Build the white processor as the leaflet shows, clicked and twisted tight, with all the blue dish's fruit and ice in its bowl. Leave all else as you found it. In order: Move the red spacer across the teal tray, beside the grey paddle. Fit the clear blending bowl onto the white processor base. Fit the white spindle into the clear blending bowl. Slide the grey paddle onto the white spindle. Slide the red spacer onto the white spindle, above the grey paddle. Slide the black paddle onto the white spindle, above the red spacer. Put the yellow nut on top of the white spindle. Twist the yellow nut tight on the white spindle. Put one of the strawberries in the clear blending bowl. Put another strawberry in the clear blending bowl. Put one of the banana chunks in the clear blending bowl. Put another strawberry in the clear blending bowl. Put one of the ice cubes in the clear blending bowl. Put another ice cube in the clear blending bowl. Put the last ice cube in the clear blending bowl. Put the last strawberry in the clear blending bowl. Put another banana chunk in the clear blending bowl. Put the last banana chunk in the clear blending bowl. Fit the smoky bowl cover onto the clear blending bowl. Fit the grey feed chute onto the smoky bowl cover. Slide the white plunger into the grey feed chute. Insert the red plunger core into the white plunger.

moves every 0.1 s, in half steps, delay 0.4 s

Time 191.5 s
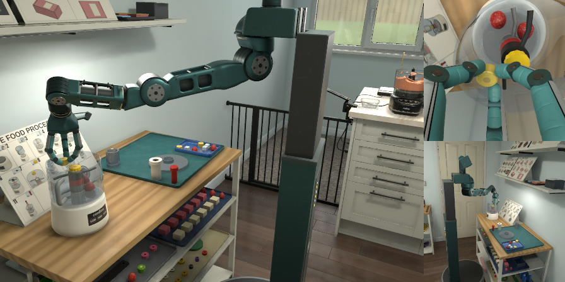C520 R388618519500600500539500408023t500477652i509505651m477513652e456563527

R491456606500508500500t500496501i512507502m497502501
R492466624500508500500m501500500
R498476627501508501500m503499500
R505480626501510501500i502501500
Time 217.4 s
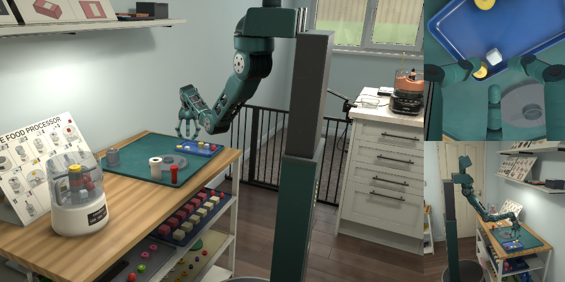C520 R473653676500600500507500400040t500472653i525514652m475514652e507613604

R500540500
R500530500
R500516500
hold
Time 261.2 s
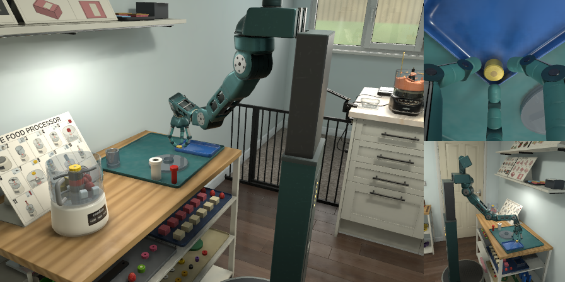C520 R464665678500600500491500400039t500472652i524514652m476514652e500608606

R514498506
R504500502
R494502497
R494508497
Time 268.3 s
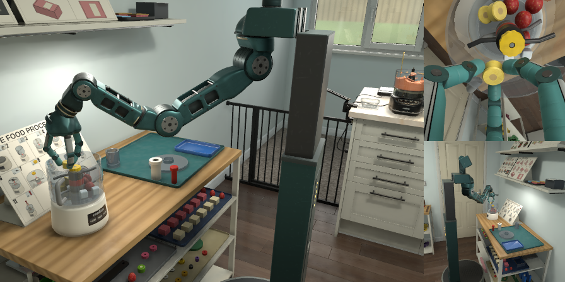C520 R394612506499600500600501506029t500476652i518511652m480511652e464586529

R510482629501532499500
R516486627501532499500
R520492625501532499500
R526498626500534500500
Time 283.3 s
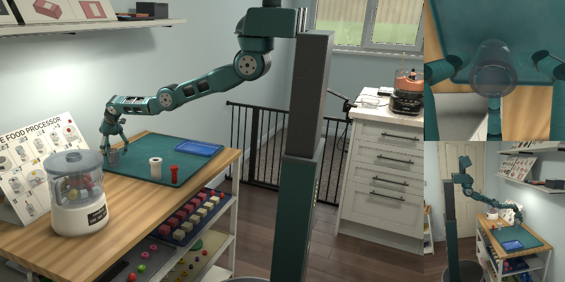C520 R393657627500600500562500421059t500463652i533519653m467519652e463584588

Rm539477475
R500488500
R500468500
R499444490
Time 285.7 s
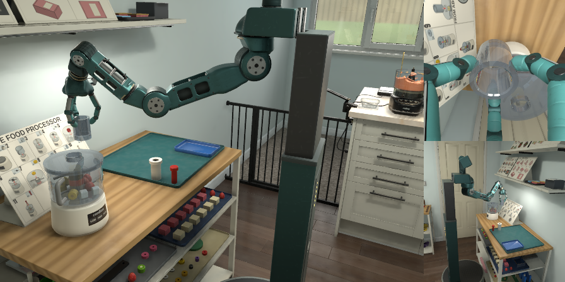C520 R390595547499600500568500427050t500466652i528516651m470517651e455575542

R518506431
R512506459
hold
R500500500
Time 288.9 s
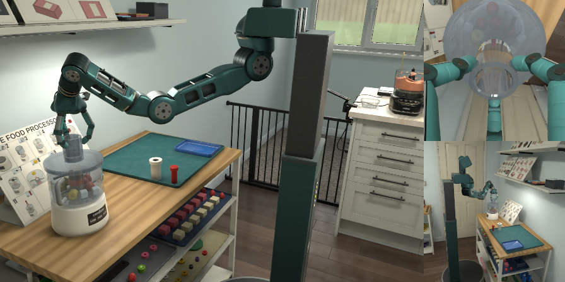C520 R395601515499600499571500429050t500466651i528516651m470517651e461576526

Rt500524490i470483484m530483484
R501492501t500508498i489494497m511494497
R500494500t500499500i500500501m500500501
R500498500t500499500i501500500m499500500
R501496501t500499499i501500499m499501499
R501470501t500498500i501500499m499501499
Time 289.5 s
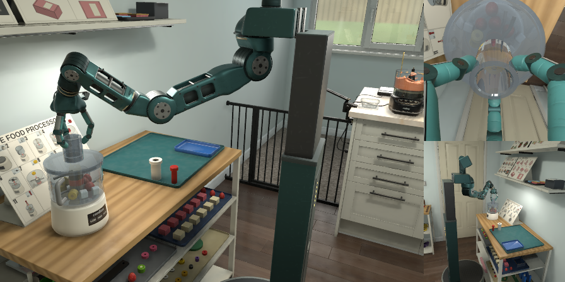C520 R395601515499600499571500429052t500466651i529517652m470517652e461576526

R501440504t500495500i505503500m496502500
R502422526t500494500i507504500m495503500
R501428554501500501500t500496501
R499472585t500498501
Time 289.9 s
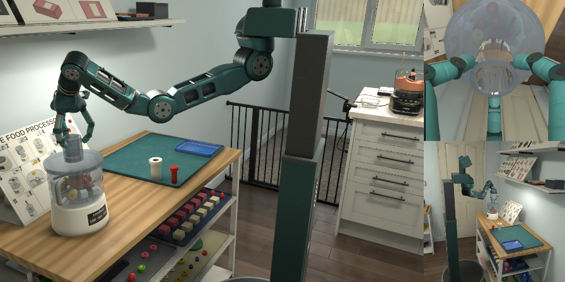C520 R395598515499600499571500429057t500463651i531518652m467519652e460574526

R501522608501500504500t500499501m499500501
R508548618
R516554615501502501500
R527554609501502501500
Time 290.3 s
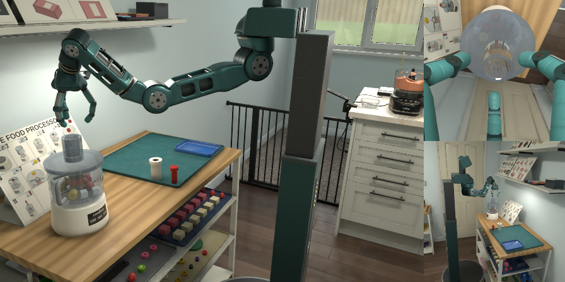C520 R395585525498600500571502429069t500458652i537522652m463522652e457570530

R537556605501504501500
R547558601
R554560597500504500500
R561560590499506499500
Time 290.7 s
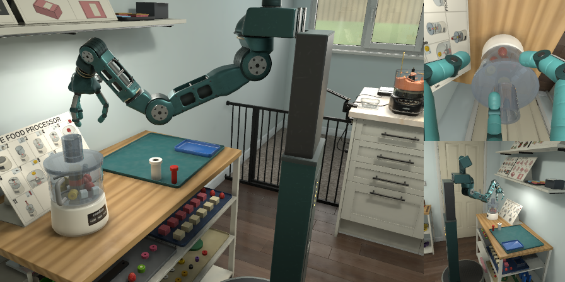C520 R399596550495600500570504429070t500457653i538522652m462522653e460586545

R572558584500508497500
R580558576502508496500
R586558570502508496500
R588558566499508496500
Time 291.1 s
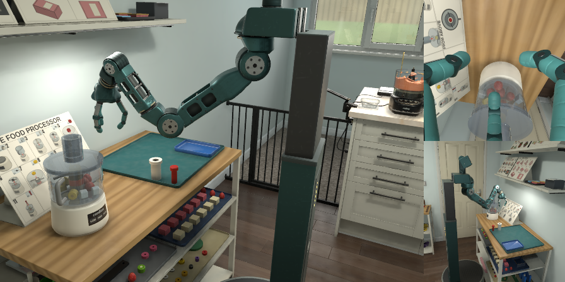C520 R411609571495600500567504426070t500457653i538522652m462522653e469602558

R589560562499508496500
R585562557500508494500
R574564551500508494500
R545560532
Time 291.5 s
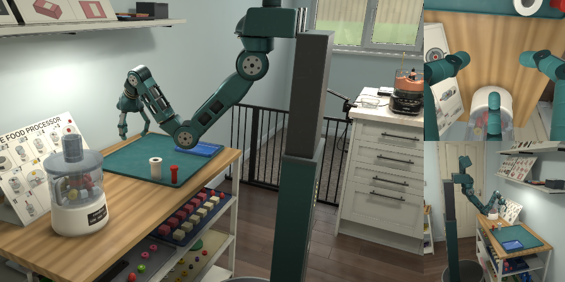C520 R429622587497600500563502422070t500457653i538522652m462522653e484615566

R519552512
R506530503
R500510500
hold
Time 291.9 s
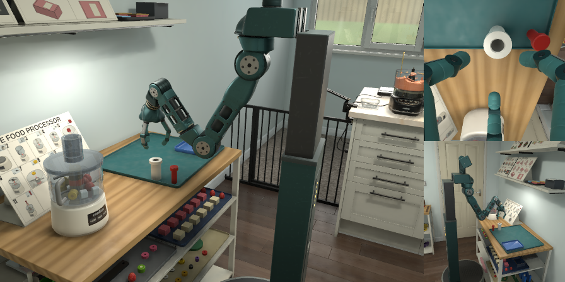C520 R445635597499600500559500419070t500457653i538522652m462522653e501624569

R500500500
R501502501t500501500i499499501m501500500
R501518501
R501536501
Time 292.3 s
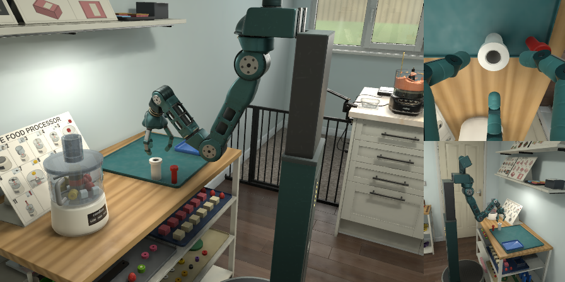C520 R446639597500600500559500419070t500457653i538522652m462522653e503625568

R499542501500502500500
R500542500
R500536500
R500528500
R500514500
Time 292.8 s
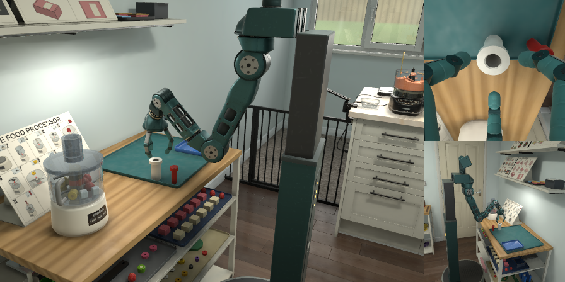C520 R446644597500600500559500419068t500458653i537521653m463521653e507626567

hold
R500500500
hold
Rt500503500i497498500m503498500
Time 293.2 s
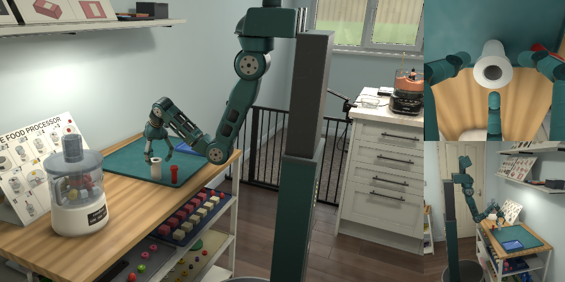C520 R446651597500600500558500419068t500458653i537521653m463521653e510628566

Rt500509500i492495500m508496500
Rt500512500i489494500m511494500
Rt500512500i489494500m511494500
Rt500505499i493496498m507496498
Rt500516493i479488490m521488490
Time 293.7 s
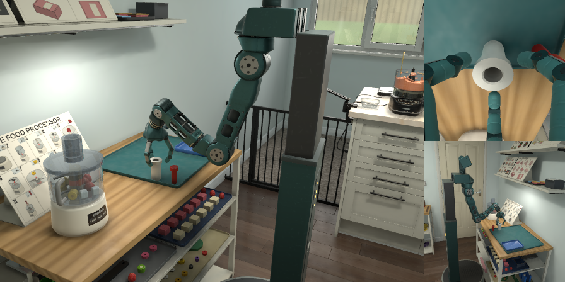C520 R446652597500600500558500419061t500462653i534519653m466520653e510628566

R500496500t500527486i466480478m534480479
R500478500t500529486i464479477m535480478
R494454497500498500500t500529486i463479476m536479477
R479432486500496500500t500530485i462478474m537479476
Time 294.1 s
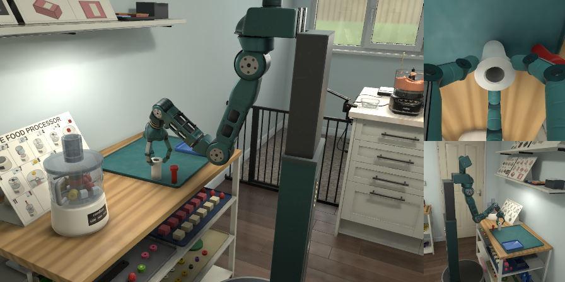C520 R446652597500600500558500419045t500470652i527515653m473516652e510628566

R460420471500494500500
R439418458500492500500
R424418447500488500500
R422420444500488500500
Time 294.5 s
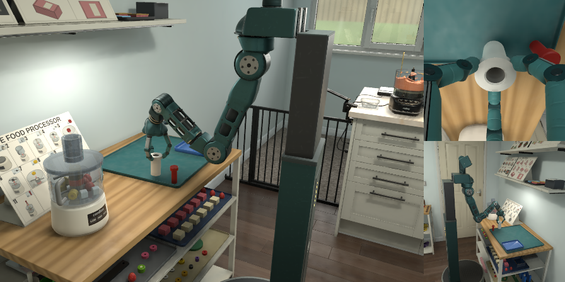C520 R444643596499600500559500420043t500471652i527515652m474515652e504626567

R420420443500488500500
R422420444500488500500
R422420444499488501500
R423420440499486501500
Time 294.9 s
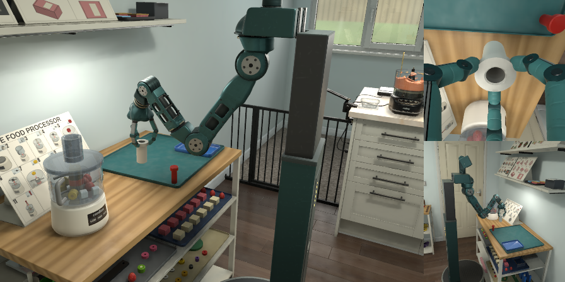C520 R429625586499600500566501424043t500471652i527515652m474515652e485616566

R428420436499486501500
R434420431500486503500
R441418424500486503500
R453420416500486500500
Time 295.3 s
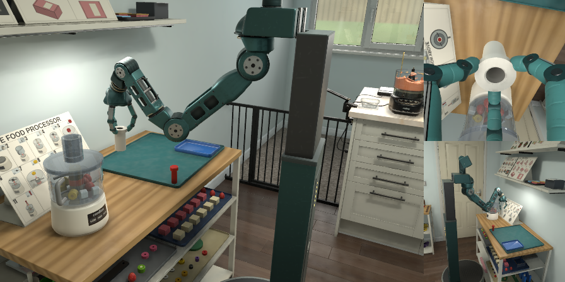C520 R411607574500600500572500431043t500471652i527515652m474515652e468600560

R460424409500486500500
R471428404499484501500
R483430399499484501500
R493434395500484500500t500529485m536480476
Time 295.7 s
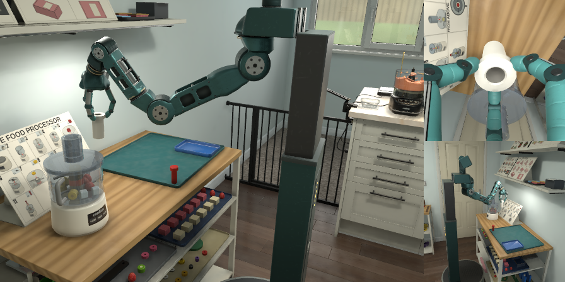C520 R398590558500600500579500439043t500471652i527515652m474515652e456581551

R502440392500484500500
R510456393499484501500
R514478400499486501500t500530485i461478473m537480476
R510510434500492500500m538480475
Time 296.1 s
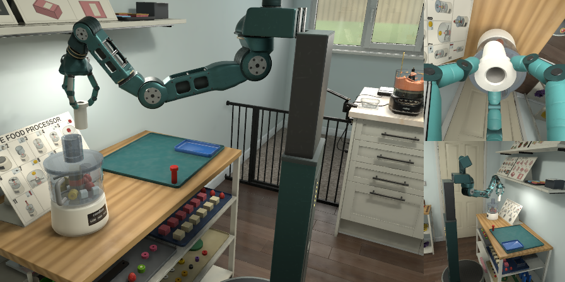C520 R393575536500600500586500449043t500471651i527515652m474515652e453565538

R504534472500496500500
R502528496m538480476
R500510503m538480476
Rm538480476
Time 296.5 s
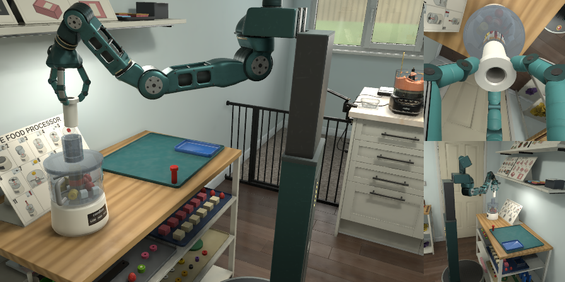C520 R395570516500600500591500458043t500471651i527515652m474515652e455558526

Rm538480476
Rm537480476
Rm537480476
Rm537480476
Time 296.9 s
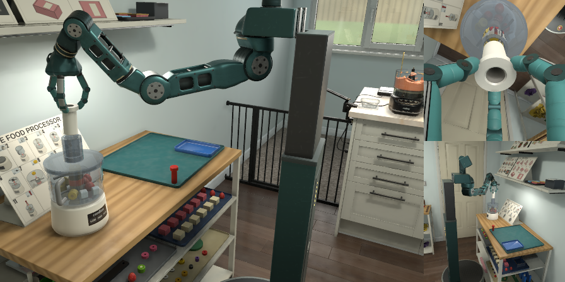C520 R395574515500600500591500458043t500471651i527515652m474515652e456561526

R496506498503500497500m538480476
R494514497506500495500m538480476
R496522496m538480476
R500526497m538481476
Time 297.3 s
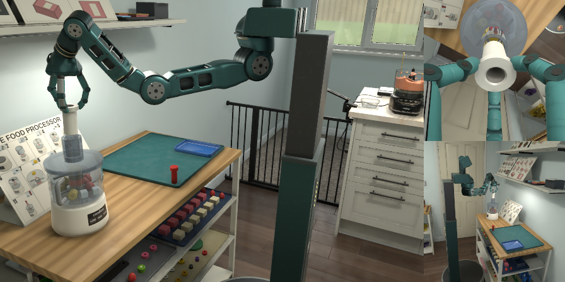C520 R395574515500600500591500458043t500471651i527515652m474515652e456561526

R500540500m538481476
R500552500m538481476
R500560500m538481476
R500558500m538481476
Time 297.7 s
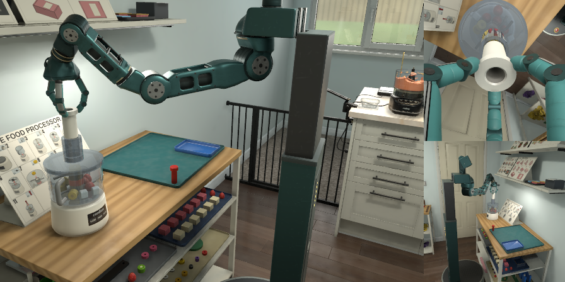C520 R394578514503600503591499458043t500471651i527515652m474515652e456562525

R500546500m538481476
R500530500m538481476
R501514501m538481476
Rm538481476
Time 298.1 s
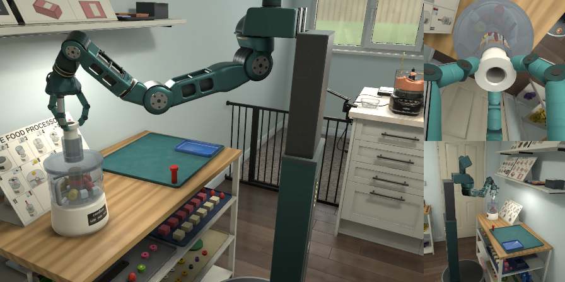C520 R394591514503600503591499458043t500471651i527515652m474515652e458571526

Rm538481476
Rm538481476
Rt500523490i469482482m530485484
Rt500508497i488493496m511495496
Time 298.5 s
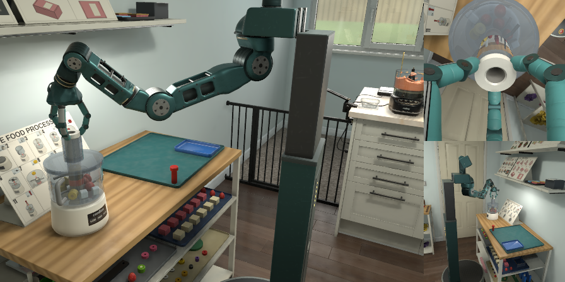C520 R394595514502600502591499458043t500471651i527515652m474515652e459574527

R500498500t500499500i500500501m500500501
R500496500t500499500i501500500m499500500
R499490499t500499500i501501500m499501500
R500472500t500499500i501501499m499501499
R501452504t500495500i504503499m496502500
R507436526500504503500t500492500i507504499m494504500
R516436553500506506500i505503500
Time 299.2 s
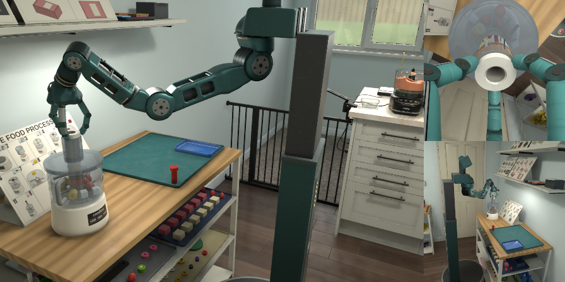C520 R394594514503600503591499458048t500469652i529517653m472516652e459573527

R525480580500510508500
R528532599500512508500
R530560606500512508500
R531564605501512510500
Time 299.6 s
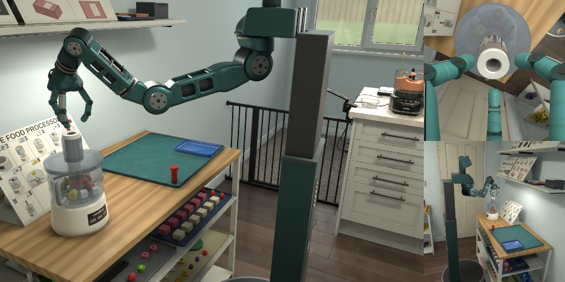C520 R396582520500600502590501456062t500461652i535520652m467519652e457569528

R535564601501512510500
R541564595500512508500
R547564593500514506500
R553564590500514503500
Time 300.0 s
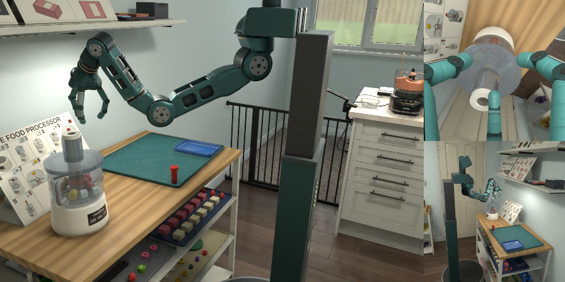C520 R403591542492600502585508448063t500460652i535520652m465520652e461588540

R562564585500514503500
R570562579499514501500
R578560570499516499500
R585558563499516496500
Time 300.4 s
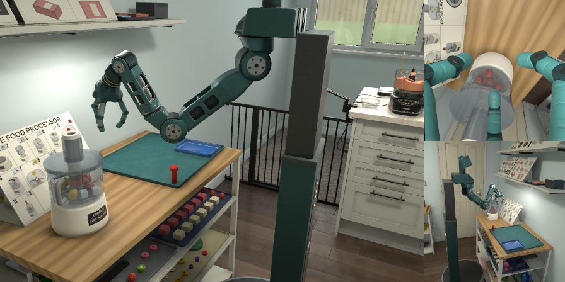C520 R413605562487599503579512440063t500460652i535520652m465520652e472604553

R590556556499516493500
R594554549498516491500
R600552541498516489500
R603552533496516487500
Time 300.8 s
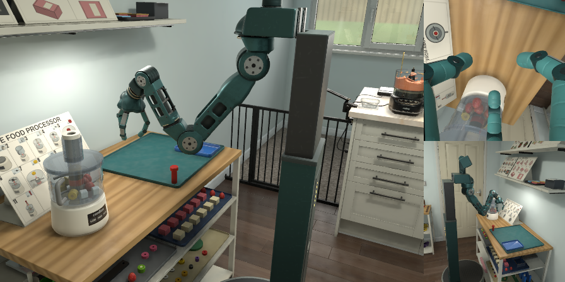C520 R430618577487599503572511431063t500460652i535520652m465520652e488618561

R599552525496514487500
R587554518498512489500
R555554509500508492500
R522548504
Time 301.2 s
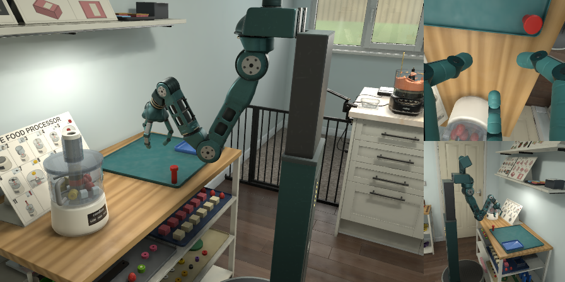C520 R452630586494600501563505423063t500460652i535520652m465520652e505626564

R506530500500500497500
hold
hold
hold
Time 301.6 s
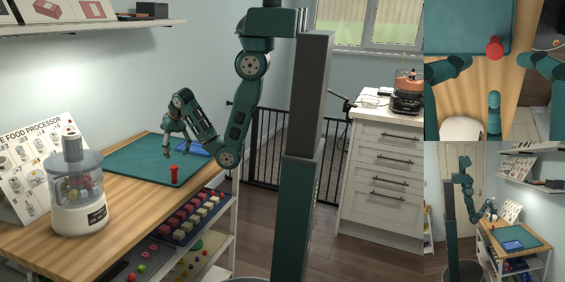C520 R465641588500600500559501419063t500460652i535520652m465520652e521630562

hold
hold
R500518503t500504500i496498500m504498500
R501536507499500501500
R503544506t500504500i496498500m504498500
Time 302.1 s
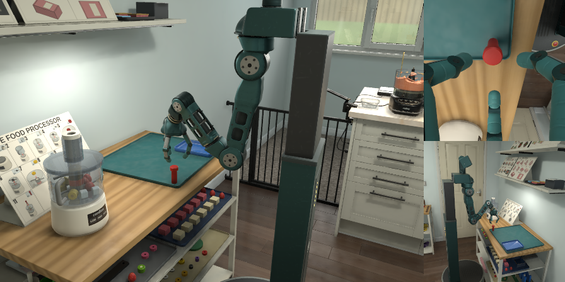C520 R465643588500600500559500419063t500460652i535520652m465520652e522630561

R500542503t500500501i499499500m501500500
R500538500t500507498i490494497m510494497
R500528500t500501500i498499500m501499500
R500516500t500505499i494496499m506497499
